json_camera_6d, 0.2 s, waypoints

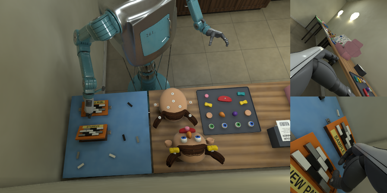R -358 98 1153, -32 38 87, 5 92 -38, 9, tips 18 30 107, 18 64 108, 6 43 74. L 506 -362 1239, 0 93 -38, -100 1 4, 96, tips 15 12 123, 21 -106 124, 4 -106 125. Base. Camera 1114, -6 -38 -92
{"right": {"position": [-0.358, 0.098, 1.153], "rotation": [0.945, 0.079, 0.319, 0.052, 0.923, -0.382], "gripper": 0.009, "thumb": [0.018, 0.030, 0.107], "index": [0.018, 0.064, 0.108], "middle": [0.006, 0.043, 0.074]}, "left": {"position": [0.506, -0.362, 1.239], "rotation": [-0.040, -0.377, -0.925, -0.999, 0.012, 0.038], "gripper": 0.096, "thumb": [0.015, 0.012, 0.123], "index": [0.021, -0.106, 0.124], "middle": [0.004, -0.106, 0.125]}, "base": [0.000, 0.000, 0.000]}

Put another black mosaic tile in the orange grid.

{"right": {"position": [-0.355, 0.094, 1.150], "rotation": [0.945, 0.079, 0.319, 0.052, 0.923, -0.382], "gripper": 0.009, "thumb": [0.018, 0.030, 0.107], "index": [0.017, 0.064, 0.108], "middle": [0.006, 0.044, 0.074]}, "left": {"position": [0.506, -0.362, 1.239], "rotation": [-0.040, -0.377, -0.925, -0.999, 0.012, 0.038], "gripper": 0.096, "thumb": [0.015, 0.012, 0.123], "index": [0.021, -0.106, 0.124], "middle": [0.004, -0.106, 0.125]}, "base": [0.000, 0.000, 0.000]}
